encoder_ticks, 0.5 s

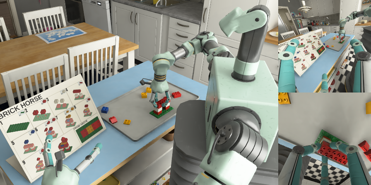R joints 43 83 -61 130 -134 96 -38, 307 -396 892, 0 0 -100, -57 -82 0, 30, tips 0 -20 146, 21 12 145, -21 13 145. L joints 33 39 2 93 -96 109 -155, 486 234 1116, 11 -98 -14, -91 -16 38, 142, tips 0 82 147, 71 -41 147, -71 -41 147. Torso joints 399. Base. Camera 203 729 1676, 15 -83 -54, -98 -19 1
2542,2998,1355,3531,526,3135,1620,30,0,-20,146,21,12,145,-21,13,145,2426,2489,2074,3105,951,3285,287,142,0,82,147,71,-41,147,-71,-41,147,399,0,0,2048

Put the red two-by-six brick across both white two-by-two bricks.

2546,3002,1359,3536,532,3138,1618,15,0,-16,144,5,9,139,-4,9,139,2425,2489,2076,3107,952,3285,288,142,0,82,147,71,-41,147,-71,-41,147,399,0,0,2048
